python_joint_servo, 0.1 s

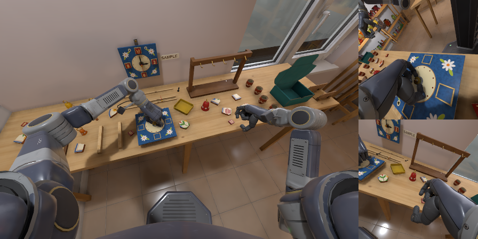R joints 81 30 -59 112 58 -87 -3, 435 -268 990, -1 34 -94, 98 17 6, 19, tips 17 23 107, 17 71 107, 6 43 74, -9 40 66, -21 39 59. L joints 33 68 -89 59 108 -80 -95, 494 128 886, 0 1 -100, 45 90 1, 11, tips 19 -29 106, 18 -65 107, 6 -45 62, -10 -41 56, -22 -41 51. Torso joints 637. Base. Head 0 55. Camera 107 -2 1487, 57 0 -82, 0 -100 0
right.servo_j([1.414, 0.528, -1.034, 1.948, 1.011, -1.522, -0.053])
right.gripper.move(0.019)
right.move_thumb(0.017, 0.023, 0.107)
right.move_index(0.017, 0.071, 0.107)
right.move_middle(0.006, 0.043, 0.074)
right.move_ring(-0.009, 0.040, 0.066)
right.move_little(-0.021, 0.039, 0.059)
left.servo_j([0.579, 1.182, -1.560, 1.038, 1.876, -1.405, -1.661])
left.gripper.move(0.011)
left.move_thumb(0.019, -0.029, 0.106)
left.move_index(0.018, -0.065, 0.107)
left.move_middle(0.006, -0.045, 0.062)
left.move_ring(-0.010, -0.041, 0.056)
left.move_little(-0.022, -0.041, 0.051)
torso.move(0.637)
base.move(0.000, 0.000, 0.000)
head.move(-0.002, 0.959)

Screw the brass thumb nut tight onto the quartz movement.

right.servo_j([1.415, 0.528, -1.033, 1.948, 1.012, -1.522, -0.053])
right.move_index(0.017, 0.071, 0.108)
left.servo_j([0.768, 1.140, -1.607, 1.281, 1.763, -1.125, -1.201])
left.move_middle(0.007, -0.045, 0.062)
left.move_ring(-0.010, -0.042, 0.057)
left.move_little(-0.021, -0.042, 0.050)
